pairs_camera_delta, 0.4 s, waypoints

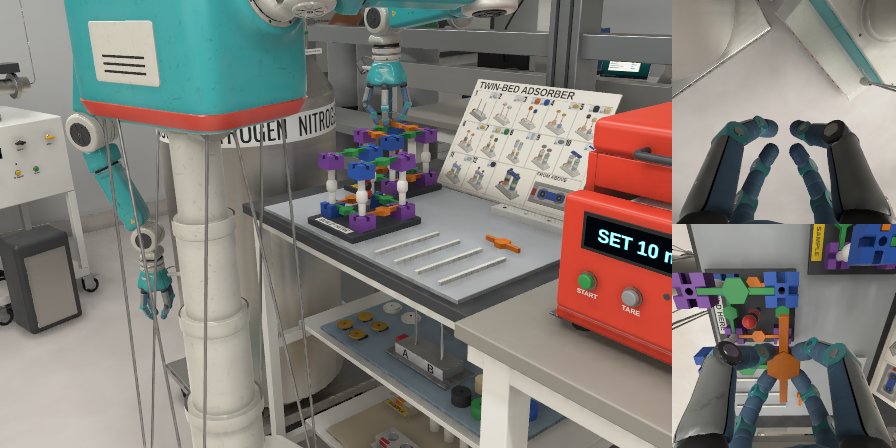R 111 -225 1407, 4 94 34, 98 2 -18, 25, tips 0 -20 122, 19 0 122, 0 19 122, -19 0 122. L -459 231 1685, 4 94 34, 76 19 -62, 20, tips 0 17 123, 17 0 123, 0 -17 123, -17 0 123. Base. Camera 1361, -4 -94 -34

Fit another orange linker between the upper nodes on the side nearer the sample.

R: position x=-1 y=+37 z=+15 rotation rx=+0.0 ry=-0.5 rz=-0.1 grip=-15 thumb thumb_x=+0 thumb_y=+16 thumb_z=-9 index index_x=-26 index_y=+0 index_z=-16 middle middle_x=+0 middle_y=-25 middle_z=-15 ring ring_x=+26 ring_y=+0 ring_z=-16 | L: position x=+0 y=+0 z=+0 grip=-1 thumb thumb_x=+0 thumb_y=+0 thumb_z=+0 index index_x=+0 index_y=+0 index_z=+0 middle middle_x=+0 middle_y=+0 middle_z=+0 ring ring_x=+0 ring_y=+0 ring_z=+0 | base forward=+0 left=+0 turn_left=+0.0
